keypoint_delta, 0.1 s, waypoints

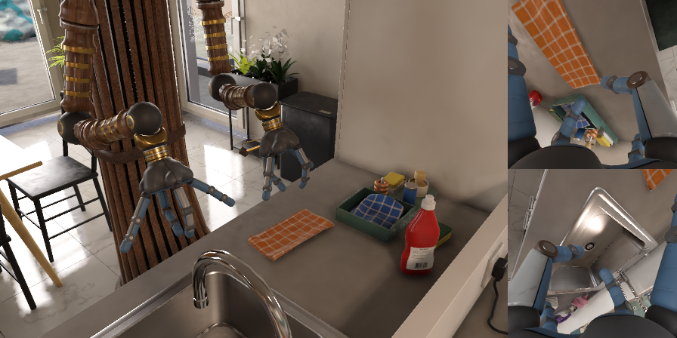R -189 632 854, 29 88 -38, 52 -48 -71, 47, tips 0 -34 179, 145 0 158, 0 33 179, -144 0 160. L 98 682 1141, 29 91 -31, -80 41 45, 47, tips 0 33 179, 145 0 159, 0 -33 179, -146 0 158. Base. Camera 1686, -1 48 88, 100 3 0

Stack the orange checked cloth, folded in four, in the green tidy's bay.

R492495490501499499498504505t500500500i500500500m500500500r497500497 L509490452474504511504522556t500500500i501500500r500500500 B500500500
